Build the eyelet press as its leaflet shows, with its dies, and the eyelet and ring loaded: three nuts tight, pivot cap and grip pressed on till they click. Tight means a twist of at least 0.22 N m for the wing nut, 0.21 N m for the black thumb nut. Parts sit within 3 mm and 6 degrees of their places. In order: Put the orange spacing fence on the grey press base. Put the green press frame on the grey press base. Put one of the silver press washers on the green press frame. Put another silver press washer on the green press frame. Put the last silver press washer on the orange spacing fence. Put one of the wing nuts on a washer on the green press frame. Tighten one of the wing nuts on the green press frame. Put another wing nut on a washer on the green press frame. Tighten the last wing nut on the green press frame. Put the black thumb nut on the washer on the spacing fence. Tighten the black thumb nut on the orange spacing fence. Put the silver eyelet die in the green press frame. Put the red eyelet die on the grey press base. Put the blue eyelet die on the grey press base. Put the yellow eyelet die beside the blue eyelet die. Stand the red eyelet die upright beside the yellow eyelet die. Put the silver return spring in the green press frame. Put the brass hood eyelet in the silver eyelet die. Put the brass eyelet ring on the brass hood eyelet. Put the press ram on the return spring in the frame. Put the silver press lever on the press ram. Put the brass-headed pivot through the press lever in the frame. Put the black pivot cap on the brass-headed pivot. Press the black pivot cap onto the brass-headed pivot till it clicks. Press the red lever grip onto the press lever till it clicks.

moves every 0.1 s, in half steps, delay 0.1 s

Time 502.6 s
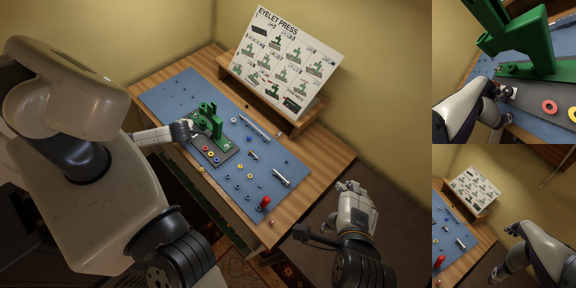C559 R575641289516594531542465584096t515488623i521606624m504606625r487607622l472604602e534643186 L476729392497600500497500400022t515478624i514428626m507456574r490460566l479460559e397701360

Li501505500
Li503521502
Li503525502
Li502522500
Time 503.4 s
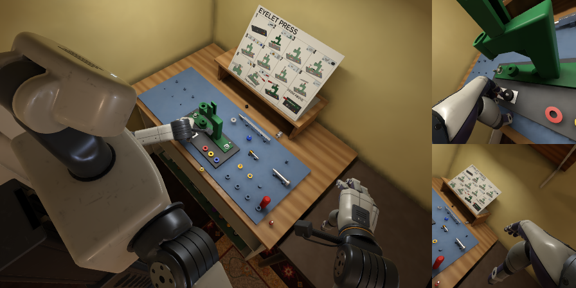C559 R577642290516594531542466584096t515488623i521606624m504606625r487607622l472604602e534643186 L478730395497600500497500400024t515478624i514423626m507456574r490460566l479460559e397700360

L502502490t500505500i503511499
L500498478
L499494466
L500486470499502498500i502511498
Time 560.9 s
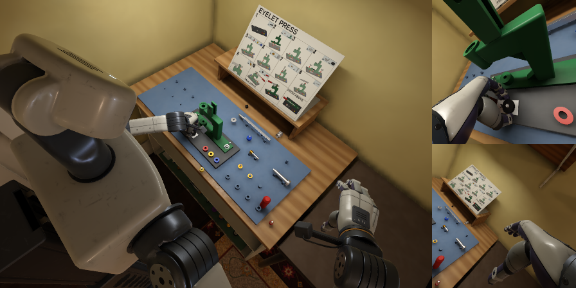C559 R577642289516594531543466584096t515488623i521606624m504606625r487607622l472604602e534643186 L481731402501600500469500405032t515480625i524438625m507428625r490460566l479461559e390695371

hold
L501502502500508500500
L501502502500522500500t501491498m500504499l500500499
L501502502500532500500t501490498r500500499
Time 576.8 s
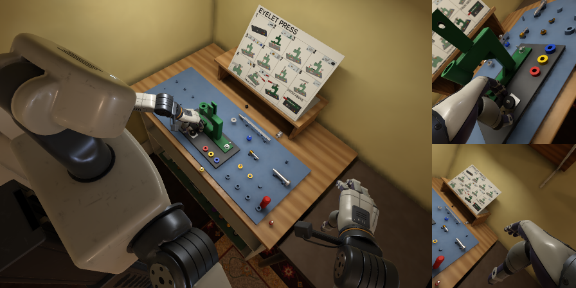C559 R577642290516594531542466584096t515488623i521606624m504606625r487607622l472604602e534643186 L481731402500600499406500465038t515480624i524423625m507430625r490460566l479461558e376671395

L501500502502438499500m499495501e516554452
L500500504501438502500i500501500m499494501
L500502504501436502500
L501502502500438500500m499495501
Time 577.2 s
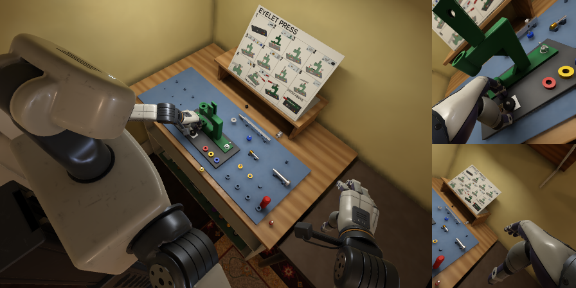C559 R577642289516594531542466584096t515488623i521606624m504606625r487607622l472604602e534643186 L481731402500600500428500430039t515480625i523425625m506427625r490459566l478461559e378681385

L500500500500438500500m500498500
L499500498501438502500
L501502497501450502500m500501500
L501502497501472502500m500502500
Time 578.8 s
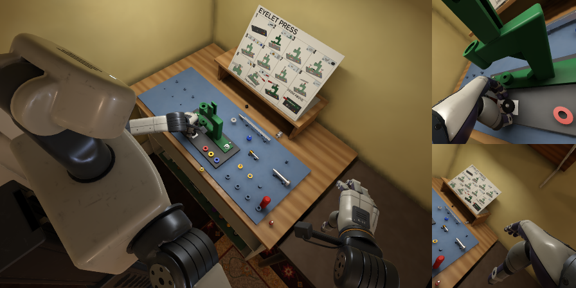C559 R577642289516594531542466584096t515488623i521606624m504606625r487607622l472604602e534643186 L481731402500600500469500405035t515479624i523431625m506427625r490460564l479461557e390695371

L501498493t501496500i500498501r500500497
L501494487t501497500i500497501m500502500l500499498
L501494487t501499500r500499499l499499500
Lt500503500i501496500m500500499r500499505l499499504
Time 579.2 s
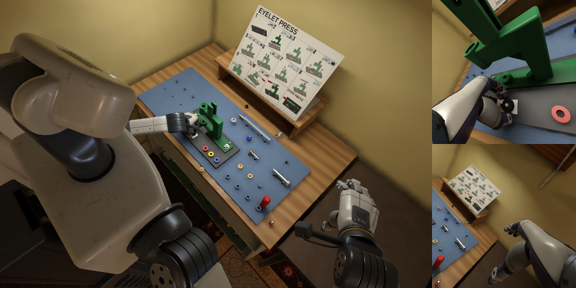C559 R577642290516594531543466584096t515488623i521606624m504606625r487607622l472604602e534643186 L481731401500600500470500405035t515478624i523430625m506426626r490460561l479461554e390695371

Lm500501499r500499505l500501506
Li500497500m500502499
Lr500500502l500500502
L498498501t500495500i500505500m500501499
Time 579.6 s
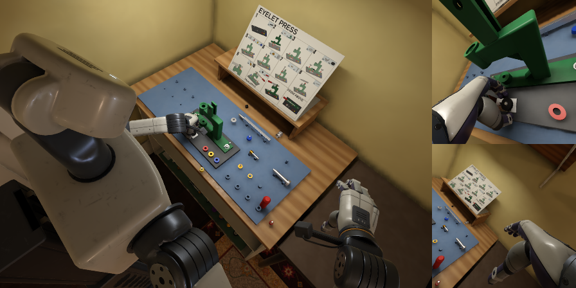C559 R577642290516594531543466584096t515488623i521606624m504606625r487607622l472604602e534643186 L481730400500600500469500405041t515480624i524426625m507423626r490459565l479461560e390695371

L497498499500502500500i500505500
L497498499l501500500
Lt500496500i500505500
L500498500500508500500t500497500m500499500
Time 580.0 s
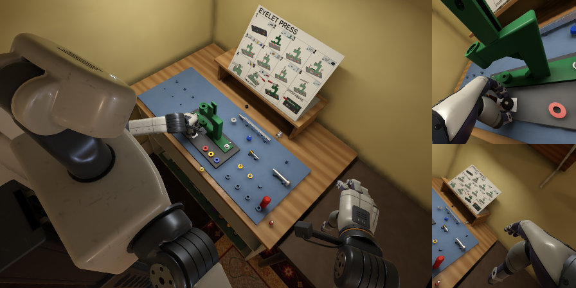C559 R577642290516594531542466584096t515488623i521606624m504606625r487607622l472604602e534643186 L480730399500600500469500405033t515476624i524431625m507424625r490460566l479460560e390695371

L501500502500522500500t500497500i499500500e480482526
L500500500500532500500t500497500i500499500
L500500500500538500500t500495499i500505499m499503500
L500498500500538500500t501482495i499513497m499509498r500500497l500500498
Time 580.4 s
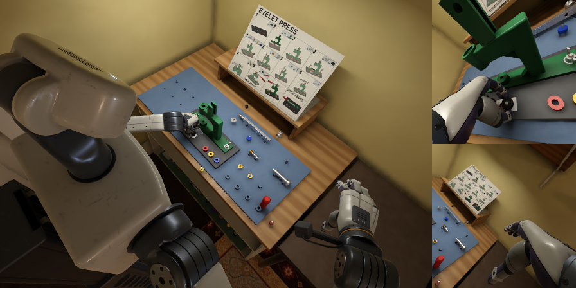C559 R577642290516594531543466584096t515488623i521606624m504606625r487607622l472604602e534643186 L481730400500600500455500411031t515473624i524431626m507423625r490460566l479461560e386692374

L499500503500538500500t503471489i498519495m499515496
L501500502500538500500t503469487i497520494m500514496l500500497
L501498502500538500500t503469487i497522493m500510497r500500497
L501498502499532498500t502469487i497524492l501500498
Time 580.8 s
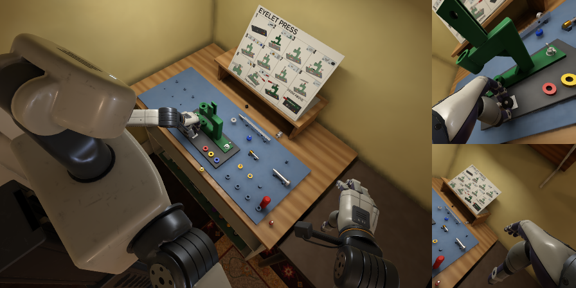C559 R577642290516594531542466584096t515488623i521606624m504606625r487607622l472604602e534643186 L480730400499600501433500426021t517469624i524432626m506435622r490460563l479460557e381686380

Lt501469487m500506498r500500497l501499498
Lr500500497l500499498
Lt500468486l500500498
Lr499500497l500500498
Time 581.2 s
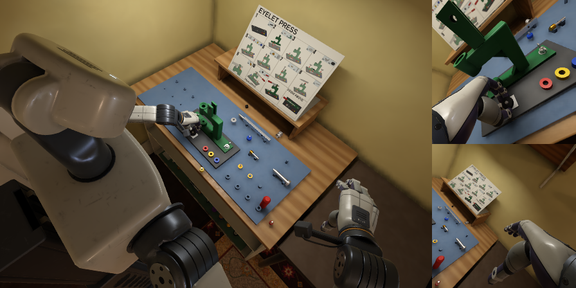C559 R577642290516594531542466584096t515488623i521606624m504606625r487607622l472604602e534643186 L480730400500600500426500433021t517470624i524432626m506436622r491460560l479460554e378683384

L502500499500504500500
L502500499500516500500r500499498l500499498
L503500501500530500500
L503500501500538500500
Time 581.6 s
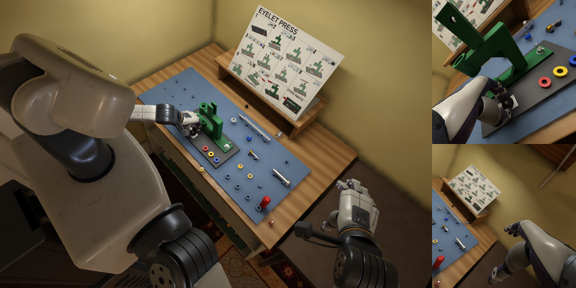C559 R577642290516594531542466584096t515488623i521606624m504606625r487607622l472604602e534643186 L480730400500600500422501437020t517469624i524432626m506436622r490459557l479459552e378682385

L503498501500536500500r499499499l500499499
L502498499500524500500
L502500499498512501500
Lt500469486r500498499
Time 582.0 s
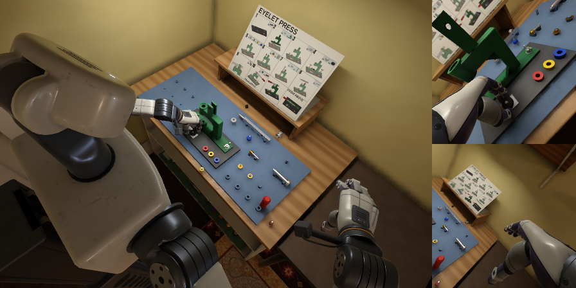C559 R577642290516594531542466584096t515488623i521606624m504606625r487607622l472604602e534643186 L480730400500600501411500454020t517470624i524432626m506436622r490458556l478458551e376676390

hold
hold
L502500499500514500500
L502500499500526500500
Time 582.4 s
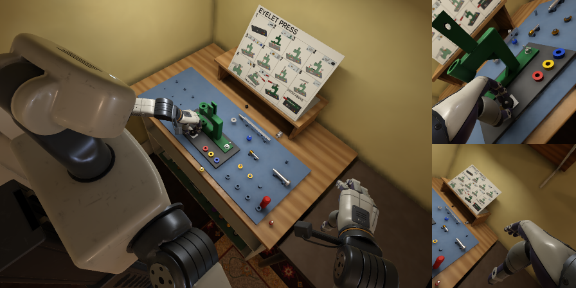C559 R577642290516594531542466584096t515488623i521606624m504606625r487607622l472604602e534643186 L480730400500600500411500455020t517470624i524432626m506436622r490457556l478458551e376675390

L502498499500522500500
L501498497500512500500t498469487
hold
hold
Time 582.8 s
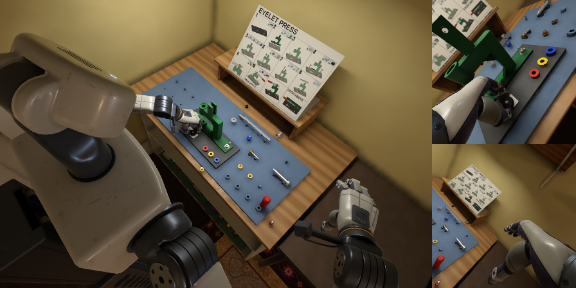C559 R577642290516594531542466584096t515488623i521606624m504606625r487607622l472604602e534643186 L480730400500600500406500465020t518469624i524432626m506437622r490457556l478458551e375672393

L503500497500518500500
L503500497500530500500
L503500497500526500500
L501500497498512501500
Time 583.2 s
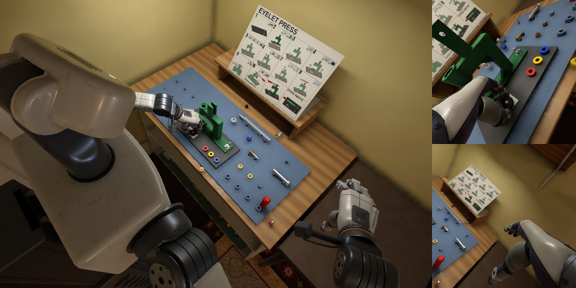C559 R577642290516594531542466584096t515488623i521606624m504606625r487607622l472604602e534643186 L481730401500600501403500477019t513468623i525432626m506438622r490457556l478458551e375670395

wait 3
Lt503472488m500503499
Lt501486495i498512497m500501499
L502498495t500501500i500499500m500499500
Lt500502500i500498500m500497500
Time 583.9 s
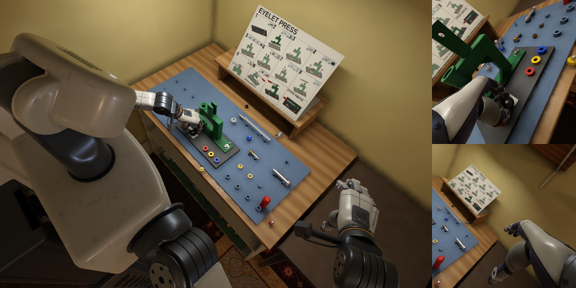C559 R577642290516594531542466584096t515488623i521606624m504606625r487607622l472604602e534643186 L481730401500600500402500479019t513469623i524431626m505438622r490457556l478458551e375668397

Lt500504500i500496500m500495500
Lt501510500i500492499m500489501r500502502l500501502
L499500498t502511500i500495499m501487502r500501504l501502503
Lt502508500i500498499m501492502r500502507l501502506
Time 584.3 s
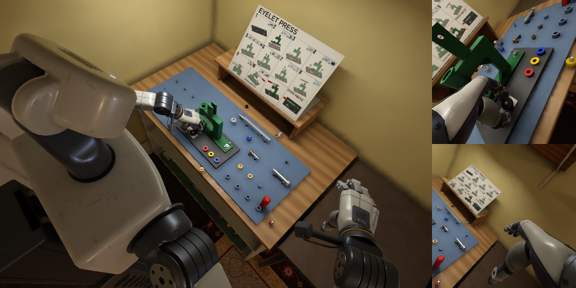C559 R577642290516594531543466584096t515488623i521606624m504606625r487607622l472604602e534643186 L481730400500600500402500479030t513474624i524427626m505432622r490457556l478458551e375669397

Lt501502501m501499502r500501506l500501503
Li499501500r500501503
Lr500500502l500500502
L498492501r500500502
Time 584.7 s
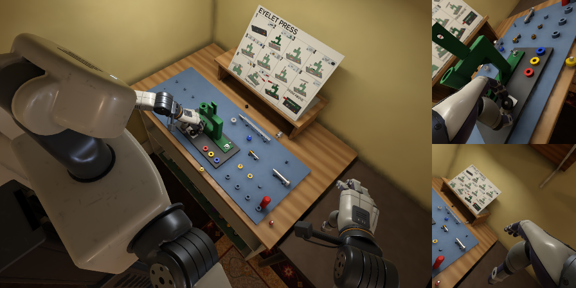C559 R577642290516594531543466584096t515488623i521606624m504606625r487607622l472604602e534643186 L481730400500600500402500479041t515481625i524425625m507425625r490459563l478460556e375669397

L500480500
L496464495r500500502l500500502
L488456488
L472458475
